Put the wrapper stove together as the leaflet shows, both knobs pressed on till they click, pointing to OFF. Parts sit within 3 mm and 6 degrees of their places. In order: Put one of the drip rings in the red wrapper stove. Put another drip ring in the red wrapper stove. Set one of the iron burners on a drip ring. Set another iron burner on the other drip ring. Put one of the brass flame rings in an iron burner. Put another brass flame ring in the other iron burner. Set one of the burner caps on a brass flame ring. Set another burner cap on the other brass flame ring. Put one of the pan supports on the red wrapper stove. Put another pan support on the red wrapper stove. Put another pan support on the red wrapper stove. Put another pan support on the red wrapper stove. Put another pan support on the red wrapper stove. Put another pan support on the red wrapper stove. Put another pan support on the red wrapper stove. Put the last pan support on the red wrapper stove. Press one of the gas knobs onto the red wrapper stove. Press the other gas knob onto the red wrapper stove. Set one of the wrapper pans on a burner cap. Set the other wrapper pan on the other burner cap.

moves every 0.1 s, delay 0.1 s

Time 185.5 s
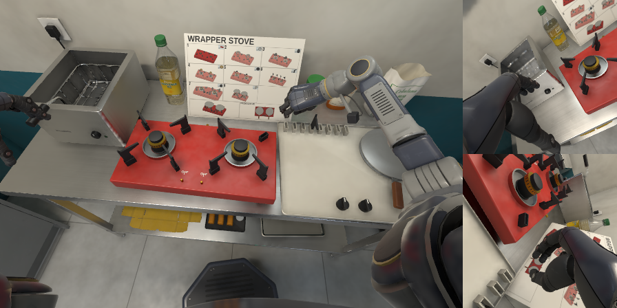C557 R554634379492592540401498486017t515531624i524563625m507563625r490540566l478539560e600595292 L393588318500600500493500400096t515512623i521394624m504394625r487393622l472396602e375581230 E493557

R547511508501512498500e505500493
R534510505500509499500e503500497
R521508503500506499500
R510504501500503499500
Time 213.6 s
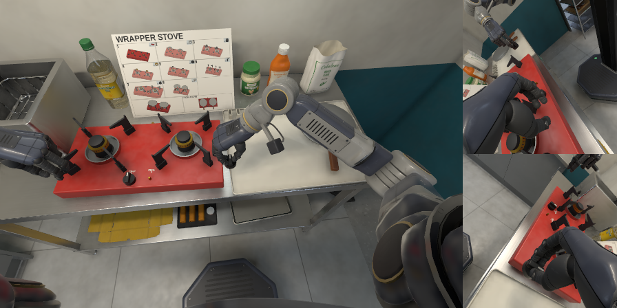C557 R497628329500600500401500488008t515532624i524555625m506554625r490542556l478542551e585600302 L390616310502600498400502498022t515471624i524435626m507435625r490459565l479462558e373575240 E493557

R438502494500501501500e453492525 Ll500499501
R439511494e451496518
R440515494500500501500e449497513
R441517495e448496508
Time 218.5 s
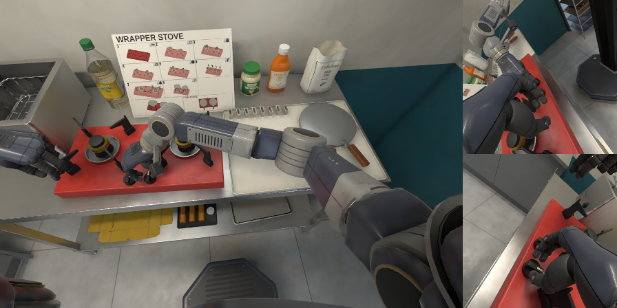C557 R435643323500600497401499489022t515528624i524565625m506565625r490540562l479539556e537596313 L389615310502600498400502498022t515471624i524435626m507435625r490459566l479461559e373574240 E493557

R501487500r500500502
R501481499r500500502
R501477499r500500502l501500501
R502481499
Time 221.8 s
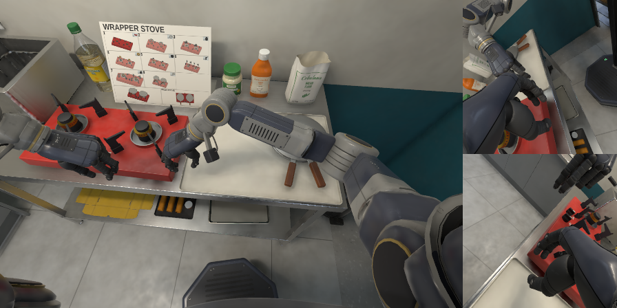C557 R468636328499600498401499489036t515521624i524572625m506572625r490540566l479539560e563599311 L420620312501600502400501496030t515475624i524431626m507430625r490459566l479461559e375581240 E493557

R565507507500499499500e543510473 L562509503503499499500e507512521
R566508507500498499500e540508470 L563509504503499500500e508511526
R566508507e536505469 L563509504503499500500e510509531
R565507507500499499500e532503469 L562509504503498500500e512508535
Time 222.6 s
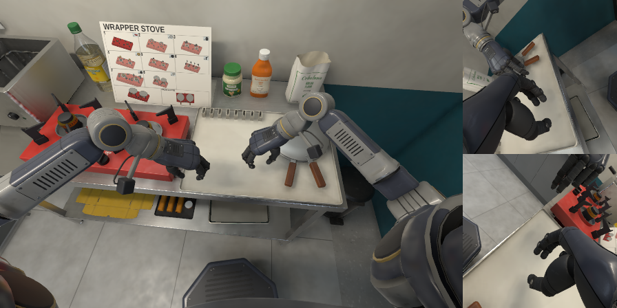C557 R525642335499600499401499487036t515521624i524572625m506572625r490540566l479539560e596606284 L475629317500600509400501492030t515475624i524431626m507430625r490459566l479461559e385590267 E493557

R564507507500499499500e516493482 L561510504503498500500e537508544
R563507507e514492486 L561510505503499500500e542506541
R558508506e512492490 L561510505503499500500e546505538
R550509505501499499500e509492494 L561510504503498500500e550505534
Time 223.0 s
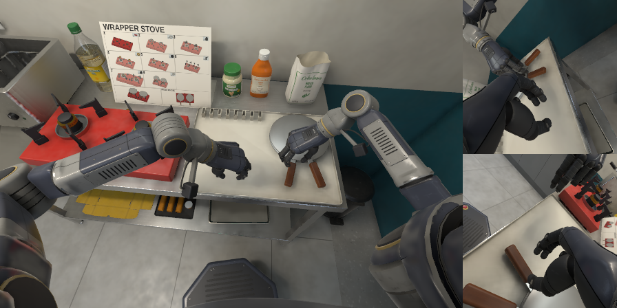C557 R553646338500600500401500486036t515521624i524572625m506572625r490540566l479539560e603603275 L502633319499599512400501490030t515475624i524431626m507430625r490459566l479461559e400592286 E493557

R536509504 L560510504503498500500e553503529
R522509502 L560509505504499500500e555501524
R510506500 L560509506504499500500e557500519
L559510506503498500500e559497514
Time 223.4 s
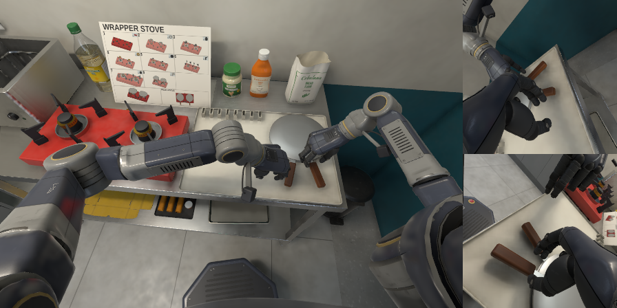C557 R567650340500600500401500485036t515521624i524572625m506572625r490540566l479539560e606601273 L529638321499599516401500488030t515475624i524431626m507430625r490459566l479461559e424593300 E493557

L559510505503498500500e560495509
L559509505503498500500e560494504
L554510505503499500500e556493499
L547510505503499500500e549493495
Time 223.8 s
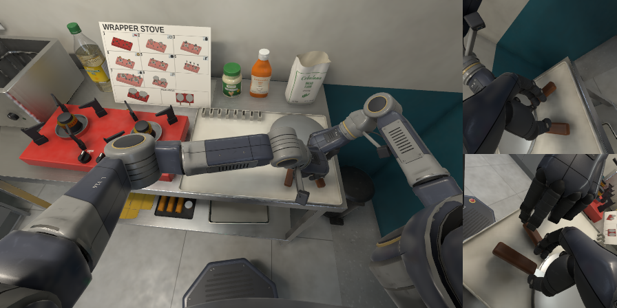C557 R568650340501600500401501485036t515521624i524572625m506572625r490540566l479539560e606601273 L556642323497598519401500486030t515475624i524431626m507430625r490459566l479461559e450591304 E493557

L534509505
L521507503502499499500
L508503502
hold
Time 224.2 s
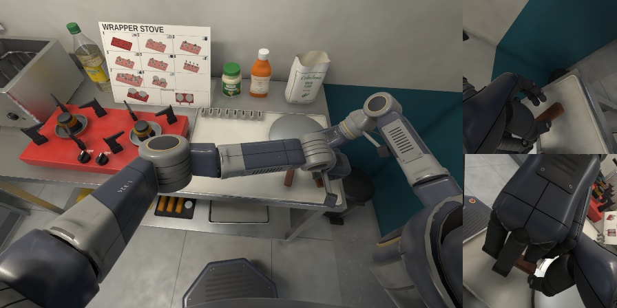C557 R567650340501600500401501485036t515521624i524572625m506572625r490540566l479539560e605601273 L569646324497598521401500485030t515475624i524431626m507430625r490459566l479461559e467589302 E493557

L498500500500500500500
hold
hold
hold
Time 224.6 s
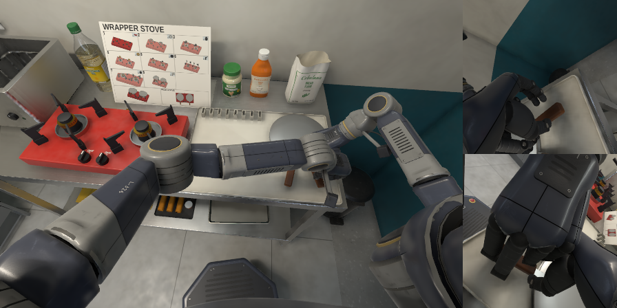C557 R567650340501600500401501485036t515521624i524572625m506572625r490540566l479539560e606601273 L570647324497598521401501485030t515475624i524431626m507430625r490459566l479461559e468589302 E493557

hold
R498499499 L498499499
R497499499 L497499499
R497499498 L497499499
hold
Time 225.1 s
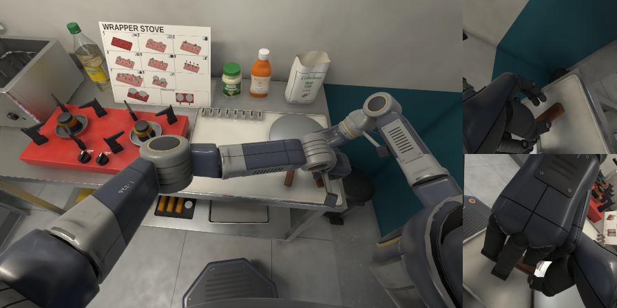C557 R567650340501600500401501485036t515521624i524572625m506572625r490540566l479539560e605601273 L570646325497598522401501485030t515475624i524431626m507430625r490459566l479461559e467589302 E493557

hold
R502504499 L502504497
R503510499500500501500 L503509497
R502513499 L502512498
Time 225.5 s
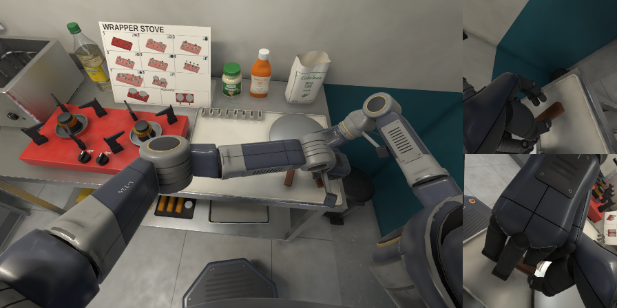C557 R567651340501600500401501485036t515521624i524572625m506572625r490540566l479539560e605601273 L570647324497598522401501485030t515475624i524431626m507430625r490459566l479461559e468590302 E493557

R500513499 L501513498
R499512499 L499513498
R499510499t500504500i500496500m500496500 L498511499t500495500i500506500m499504500
R500506499i500495500 Lm499505500
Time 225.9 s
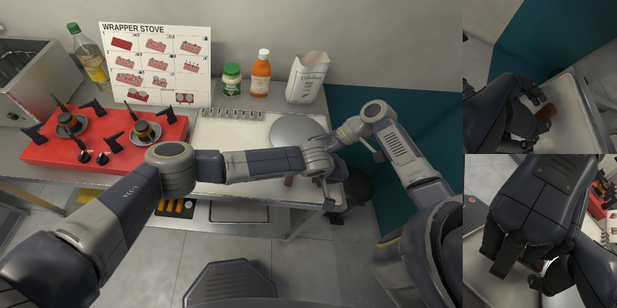C557 R568656340500600500401500485036t515521624i524572625m506572625r490540566l479539560e604604273 L570653324497598521401500485030t515475624i524431626m507430625r490459566l479461559e469592300 E493557

Rt500504500i500495500m500496500 L499501498t500495500i500507499m500505500
R501499499t500503500i500495500m500496500 L499499498t500501500i500502499m500505500
R501498499t500503500i500495500m500496500 L498499498m500505500
R501498499t500503500i500499500m500496500 Lt500498500i499502500m500500499
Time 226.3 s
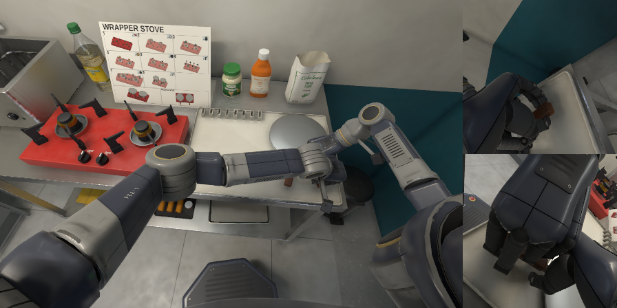C557 R568659340500600500401500485027t515525624i524566625m506568625r490540566l479539560e603604272 L570655324497598522401501485022t515473625i524436626m506435625r490459566l479461559e469593299 E493557

R502499499t500503500m500501500 L497498499500499501500t502478494i498511497m500509496r500500498l500500499
Rt500503500 L497497499t505460482i497521492m499518490r500500497l500500497
R502499500t500503500 L498497499501500500500t507452471i496528487m498525486
Rt500503500 L499496499m498525486r500500497l501500497
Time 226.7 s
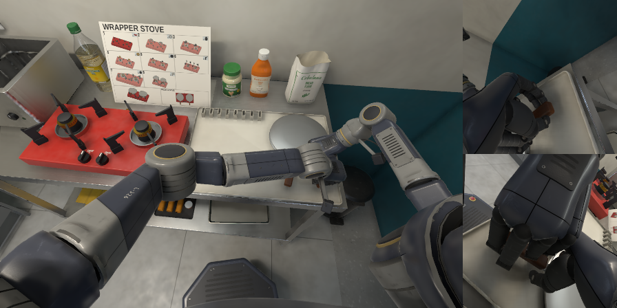C557 R569659340500600500401500485024t515529624i524568626m507568626r490540566l479539560e603604272 L570655324496598521401500484019t515469624i524436626m507436625r490459565l479461558e469593299 E493557

Rt500503500 Li495529487m498526486r500500497l501499498
Rt500503500 Lt507454472l501499498
R500498498 L498497499r500500497l500500498
R500497498t500503501 L499495499
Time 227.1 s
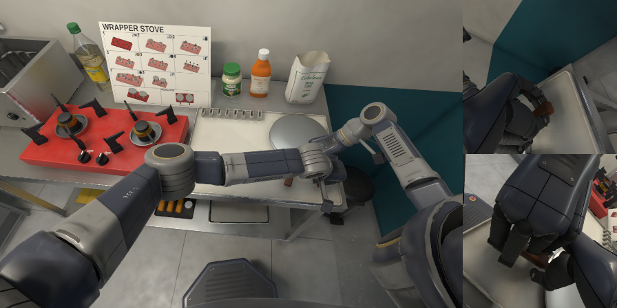C557 R569659340500600500401500485021t515532624i524568626m506568625r490540566l479539560e603604273 L570654324497597522401500485017t515468624i524436626m506436625r490460561l479460555e469593299 E493557

R500494499 L499493499r500499497l500500498
R499491499t499503500 L499490498
R499488498t499505500 L498488498
R499485498t500506500 L499487498r500499498l500499499e500492504
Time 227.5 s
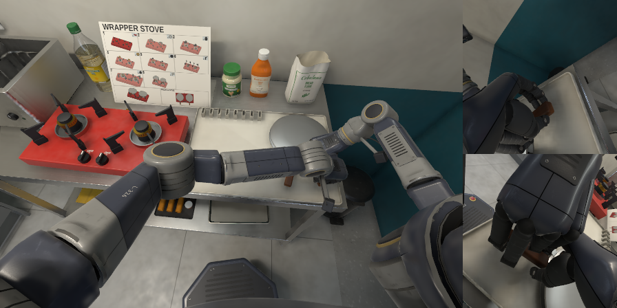C557 R569657340500600500401500485019t516535625i524568626m506569626r490540566l479539560e604603272 L570652324497598522401500484017t514468624i525437625m505436625r490459559l479460553e468592300 E493557

R499482498t501510497i499492498m500494498l500500499 L499487498
R499482499t504529486i497482495m499484494r500500498l500500498e506491504 L499488498
R499483499t507545471i496473490m499475488r500500497l501500497 L498491497r499499499l500499499
R499484499t508548466i496472488m498473486 L498496497
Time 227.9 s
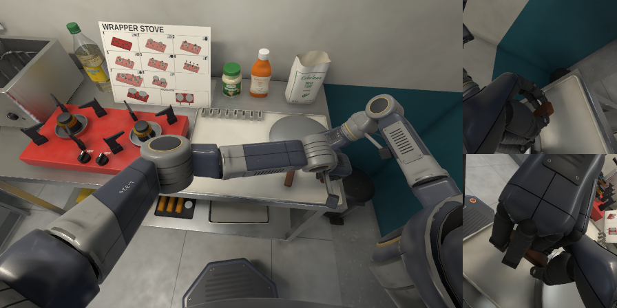C557 R569651340500600500401500485017t515536625i524567626m507569626r490540566l478539559e605601272 L570646324497598522401501485017t514468624i524437625m505436625r490458557l478459552e468589302 E493557

R499486499t508549467i496471488m498473486r500500497l501501497 L498501497
R498488499m495475487r500500497
Ri494473489l500500498
Rt510546468r500500497l500500498
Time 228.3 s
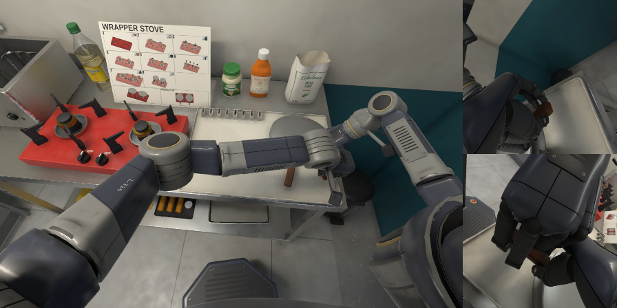C558 R570649339501600500401501485010t513539624i518565625m504564625r490540562l479540555e606600272 L570642324497597522401501484017t512468623i524438625m505436626r489457556l478458551e468588302 E493557

Lt514453472i495525488m500527485
R495490498t509547467i502474489m505482490r500501497l500501498 L498506496
R493486498 L496502496
R490481498 L492498496t515453472
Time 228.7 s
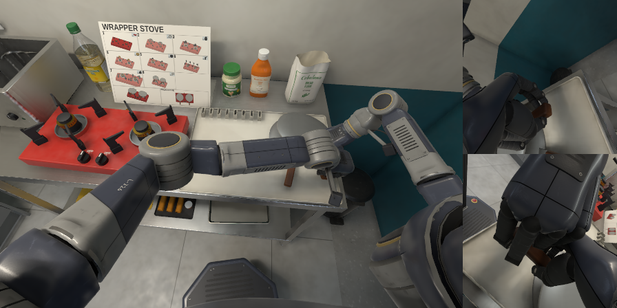C558 R570649340501600500401501485008t514539624i518564625m500560624r490540559l479540554e606600272 L570643324496597522401500484017t509469623i524439625m506435626r489457556l478458551e467587302 E493557

R484476498501500501500m499480489r500501498l500501498 L485494497
R477473498 L478492496500501499500t511453472m499526486
R468465497501501501500 L467493496500502499500e468503506
R460468497t507545469m494482490r500502499 L458497495500502499500
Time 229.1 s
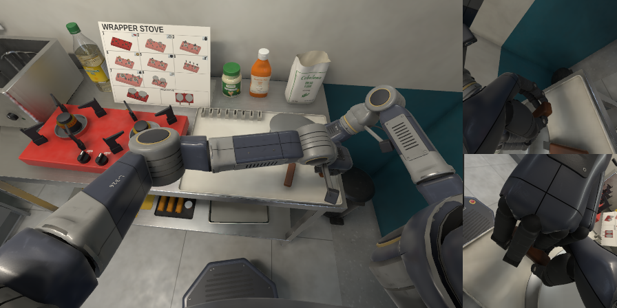C558 R566644339502600500401502485006t516540623i523563625m510560624r490541557l478541552e606600273 L566637324497597523401501484017t511468623i525438625m506435626r489457556l478458551e461587304 E493557

R454474496500501501500 L452500495500502499500
R452478495500501500500e493500516 L451500495499503499500
R452479495501501501500e492499517 L451500495
R452479496501501501500e491498519 L452500495499502499500
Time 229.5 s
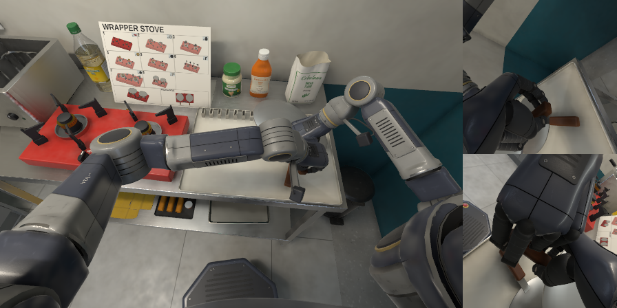C558 R549636339504600501401504487004t514541623i522563624m501557623r490543556l478542551e604600279 L549631323500597524401503486017t510468623i525437626m505435626r489457556l478458551e442589305 E493557

R452478496501502501500e489496523 L452499495500502499500
R451478496501502501500e488495525 L451499495500503499500
R451478496e486494526 L451499495e453502481
R451478496501501501500e483493527 L451499495498502499500e455500478
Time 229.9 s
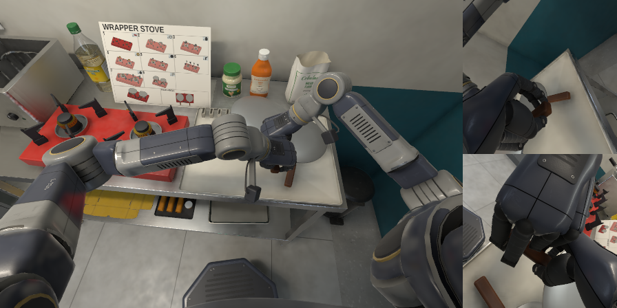C558 R527631337507600501401507490004t514541623i522563624m501557623r490543556l478542551e599599288 L526626321503597526401505489017t510468623i525437626m505435626r489457556l478458551e422591300 E493557

R452477496502502501500e481492528 L452499495499502499500e456501474
R452477496e479491528 L452498495499503499500
R451477496502501502500e476490528 L452498496
R451478496501502501500e472487529 L452498496499502499500
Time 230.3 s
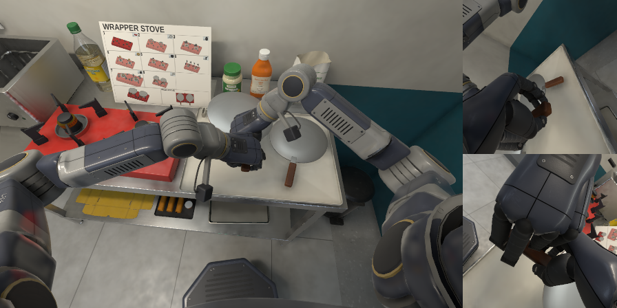C558 R507626336509600502401509492004t514541623i522563624m501557623r490543556l478542551e590596301 L505622320505596526401508492017t510467623i525437626m505435626r489457556l478458551e403589290 E493557

R452477497501502501500e470487527 L452498496499502499500
R452477497e468485525 L452498496499502499500
R452477497502501502500e466484523 L452498496499503499500
R452477497502502501500e464484521 L453498497
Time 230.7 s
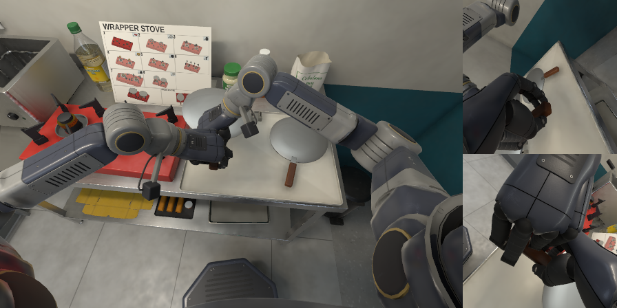C558 R487621335511599502401511494004t514541623i522563624m501557623r490543556l478542551e576590312 L485617319507596527401509494017t509467623i525437626m505434626r489457556l478458551e387587273 E493557

R452478497e462483518 L453499497499502499500
R451480497502501502500e461484514 L453500497499502499500
R451482497502502502500e459484511 L452503497499502499500
R451483497502502502500e458486507 L452504497499503499500
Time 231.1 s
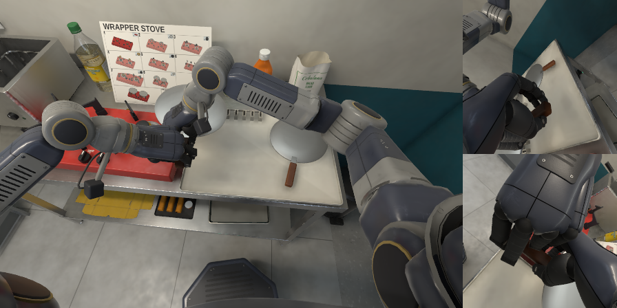C558 R467617334514599502401514497004t514541623i522563624m501557623r490543556l478542551e559584320 L464613318510596527401511497017t510467623i525437626m506434626r489457556l478458551e379586255 E493557

R452484498502501501500e457484504 L453505497499503498500
R451484498502501502500e457483501 L453505497
R451484498502501502500e456483497 L453505498499502499500
R452484498502501502500e456483493 L454506497499503499500
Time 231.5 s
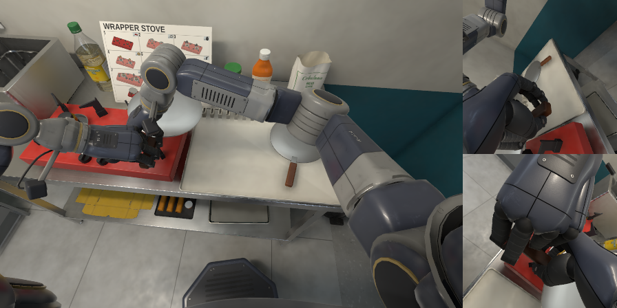C557 R447616332516599502401516500004t514541623i522563624m501557623r490543556l478542551e539578322 L443612317513595527401513499017t509467623i525437626m506434626r489457556l478458551e378587240 E493557

R455486497502501502500e457481491 L457507497499502499500
R460488498502501502500e461484488 L462510497499502499500
R469494499e470491488 L472516498
R479500499503501503500e480496491 L481521499
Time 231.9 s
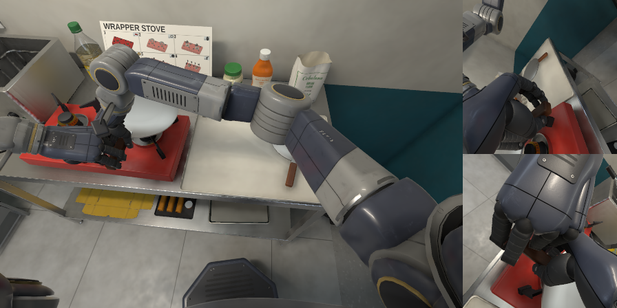C557 R430616331518598502402518502004t514542623i522563624m501557623r490543556l478542551e520572318 L426612316515595527401515502017t510467623i525437626m506434626r489457556l478458551e378586233 E493557

R488501500e489498495 L490521499499501500500
R494497500 L497519500
R497492500 L500514500
R498488500 L501509499
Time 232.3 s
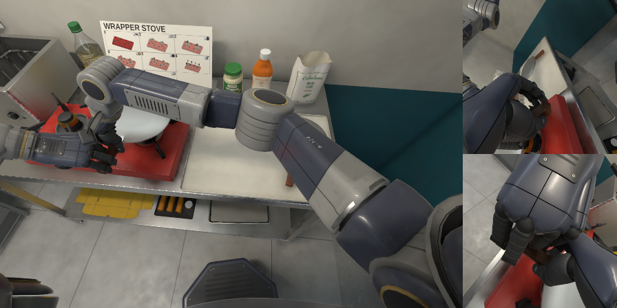C557 R422621331519598503402519503004t514542623i522563624m501557623r490543556l478542551e515572315 L418617315516595527401516503017t510467623i525437626m506434626r489457556l478458551e379588232 E493557

hold
hold
R499488500501499501500 L502510500499501498500
R499490500501500499500 L502512500499501496500
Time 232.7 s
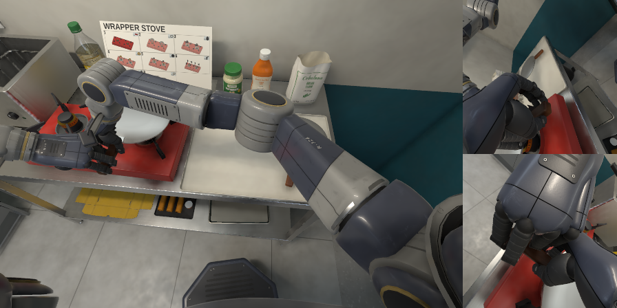C557 R422622331518598503402518503004t514542623i522563624m501557623r490543556l478542551e514573315 L418618315516595527401515503017t510467623i525437626m506434626r489457556l478458551e379589232 E493557

R499491500502500499500 L502513500498501496500
R499491500502500499500 L502513499498501496500
R499491500501500499500 L502513499499501496500
R499491500501500499500 L502513499499501496500
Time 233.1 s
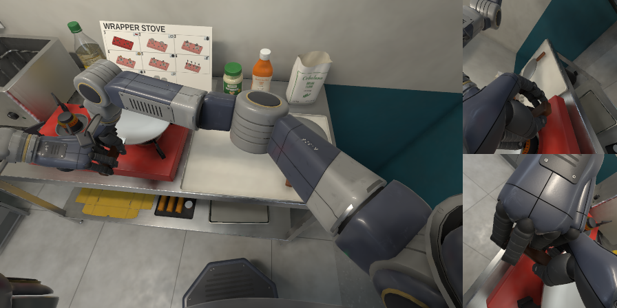C557 R423624331524597502403524504003t514542623i522563624m501557623r490543556l478542551e512572313 L418620315521594526402521504017t510467623i525437626m506434626r489457556l478458551e380591232 E493557

R499491500502500499500 L502513500499501496500
R499490500502499499500 L502512500499501496500
hold
hold
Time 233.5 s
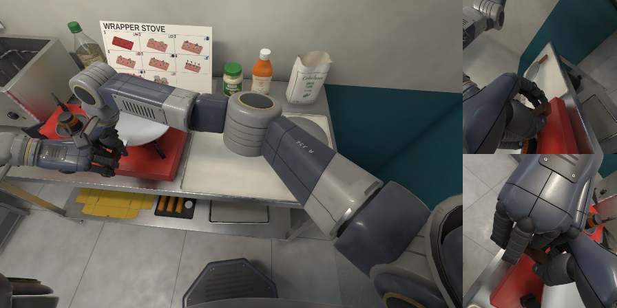C557 R423625331528596502404528505003t514542623i522564624m501557623r490543556l478542551e508571311 L418622316526593526404526504017t510467622i525437626m506434626r489457556l478458551e381593232 E493557

hold
R499489500502500502500 L503511499
R499493500 L503514499
R498494500 L503515499
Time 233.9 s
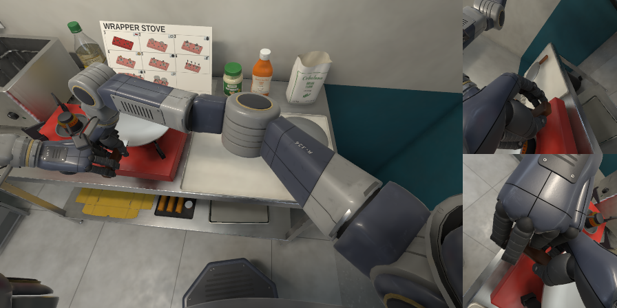C557 R423626331530595501405530505003t514542623i522564625m501557623r490543556l478542551e508571311 L418623315528592526404527504017t510467622i525437626m506434626r489457556l478458551e382594232 E493557

R498493500 L503514499
R498493500 L503514499
R499493500 L503514499
R499491500 L503510499
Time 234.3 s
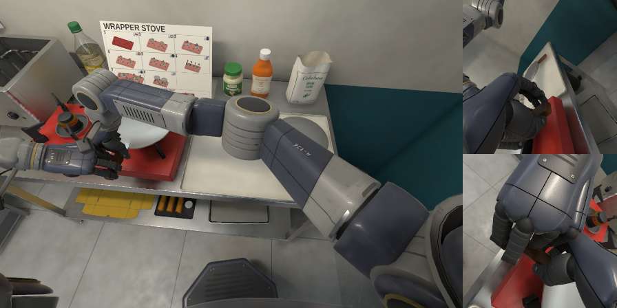C557 R423629331530595501405530505003t514542623i522564625m501557623r490543556l478542551e508573310 L418626315527593526404527504017t510467622i525437626m506434626r489457556l478458551e383595232 E493557

R499490500 L503506500
R499490500 L503504500
R499491500502499502500 L503503499
R499492500
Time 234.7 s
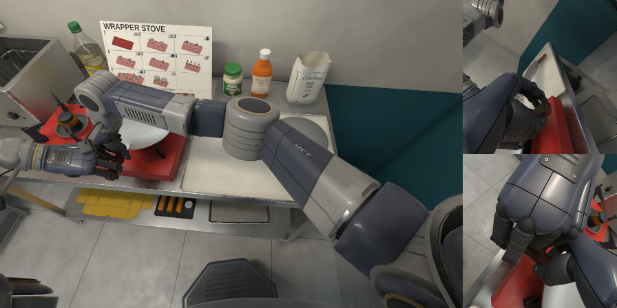C557 R423630331530595502405530505003t514542623i522563624m501557623r490543556l478542551e508573311 L418626315527593526404527504017t510467623i525437626m506434626r489457556l478458551e383596232 E493557

L502504500500501499500
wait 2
R500491500 L503505499
R499488500 L503506499
R499484500 L502504499
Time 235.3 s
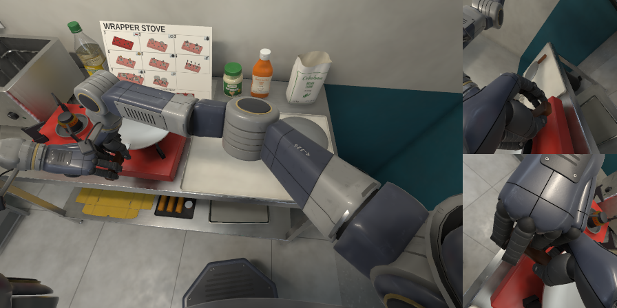C557 R423630331530595502405530505003t514542623i522563624m501557623r490543556l478542551e508573310 L418626315528592526404528505017t510467623i525437626m506434626r489457556l478458551e383596232 E493557

R498479500 L502500499
R498476500 L502498500
R498477500 L503499500
hold
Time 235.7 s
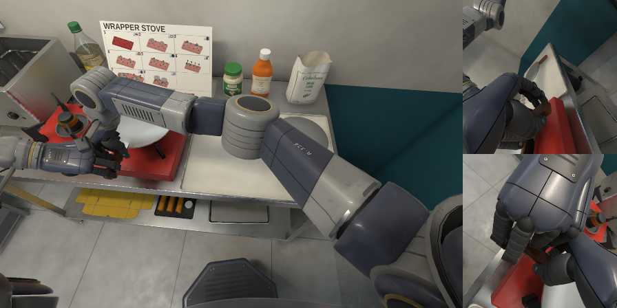C557 R423627331530595502405530505003t514542623i522564624m501557623r490543556l478542551e508572310 L418624315528592526404528505017t510467622i525437626m506434626r489457556l478458551e383595232 E493557

R498485500 L503506499
hold
hold
R498489500502500503500 L502510500
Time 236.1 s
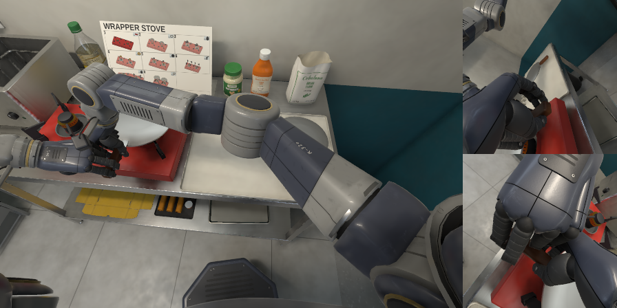C557 R423626331530595502405530505003t514542623i522564624m501557623r490543556l478542551e508571311 L418622315528592527404528505017t510467622i525437626m506434626r489457556l478458551e382595232 E493557

R498492501 L502513500499501500500
R498493501 L502514500e500500506
R498493500 L503514500
R498493500 L503514500499501500500
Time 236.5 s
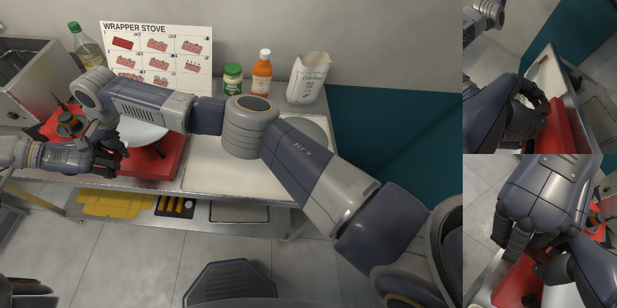C557 R423627331530595502405530505003t515542623i522564624m501557623r490543556l478542551e508572310 L418624316528592526404528505017t510467622i525437626m506434626r489457556l478458551e382595232 E493557

R499493500 L503513499
R499491500501500503500 L503509499
R499489500 L503506500
R499490500 L503504500
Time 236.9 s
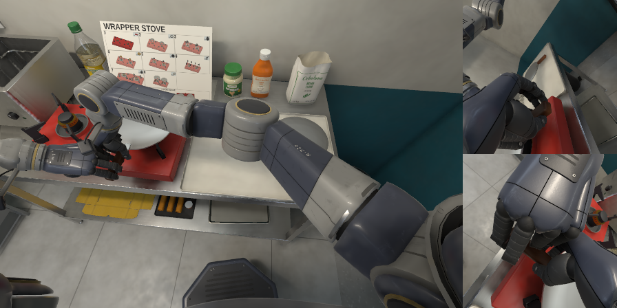C557 R423630331530595501405530505003t514542623i522564624m501557623r490543556l478542551e508573310 L418626316528592526404528505017t510467622i525437626m506434626r489457556l478458551e383595232 E493557

R499492500 L503503499
L503503499
R500492500
hold
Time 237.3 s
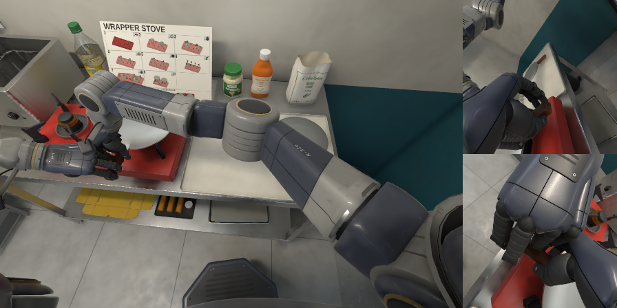C557 R423630331529596501405529506003t514542623i522563624m501557623r490543556l478542551e508574310 L418626316528592526404527505017t510467623i525437626m506434626r489457556l478458551e383595232 E493557

hold
R501502500t504524488i499486496m503491495 Lt505474490i497514495m500515494
R501503500t499500500i500499500m500499500 L503503500t500499500i500501500m500501500
R502502501t500499500i500501500m499502500 Lt500501500i500498500m500499500
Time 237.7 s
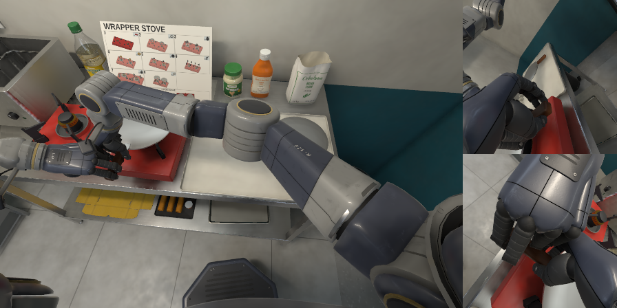C557 R423631331529596501404528506003t514542623i522563624m501557622r490543556l478542551e508574310 L418627316528593526404527505017t510467623i525437626m506434626r489457556l478458551e383595232 E493557

R502503501t500498500i500503500m498503501 Lt500502500i500497500m499497500
R503504501t500498499i500504500m499504500 L502500500t500502499i500496499m499496499
R503504501t500489500i500509501m500509501r500499502l500499501 Lt501507500i500493500m500493500r500501502l500501501
R502502501t501479500i501513500m501515501r500496504l501497503 Lt504510501m501495500r500501504l501503503
